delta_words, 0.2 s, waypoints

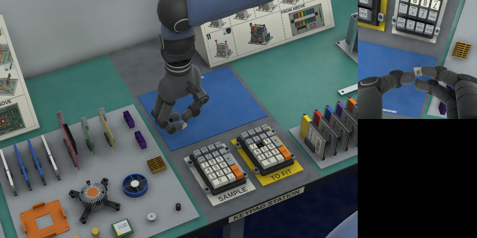R -32 1065 1029, 0 100 0, -83 0 -56, 4, tips 0 -16 159, 15 16 161, -15 5 159. Camera 1964, -2 72 70, 100 3 0

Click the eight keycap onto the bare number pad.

R right 28 up 4 near 10 ccw 23 tipright 1 close 4t500503498i500495498m500500500
